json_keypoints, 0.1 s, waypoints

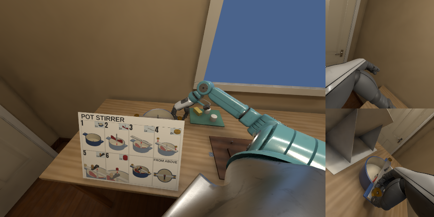R 409 -431 89, 0 0 -100, 72 69 -1, 21, tips 16 28 124, 24 64 125, 6 64 125. L 531 160 523, 18 -88 -45, -98 -18 -3, 96, tips 15 12 123, 21 -106 124, 4 -106 125. Base. Head -40 40. Camera 116 -55 554, 59 -49 -64, -64 -76 0
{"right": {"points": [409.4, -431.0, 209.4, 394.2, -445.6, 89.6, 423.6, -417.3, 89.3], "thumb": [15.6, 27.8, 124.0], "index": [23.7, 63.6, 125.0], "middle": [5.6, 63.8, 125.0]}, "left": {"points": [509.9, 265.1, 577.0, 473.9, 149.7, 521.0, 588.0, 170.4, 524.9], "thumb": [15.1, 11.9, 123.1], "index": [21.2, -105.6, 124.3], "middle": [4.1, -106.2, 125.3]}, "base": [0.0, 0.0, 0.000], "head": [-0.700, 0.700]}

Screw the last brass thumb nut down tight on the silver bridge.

{"right": {"points": [408.7, -432.5, 209.9, 397.0, -437.5, 89.9, 420.7, -426.7, 90.0], "thumb": [17.2, 48.0, 117.7], "index": [22.7, 54.0, 121.8], "middle": [5.3, 52.5, 120.4]}, "left": {"points": [509.4, 264.5, 576.7, 473.6, 148.9, 520.9, 587.6, 170.0, 524.7]}, "base": [0.4, 0.3, 0.000], "head": [-0.697, 0.697]}
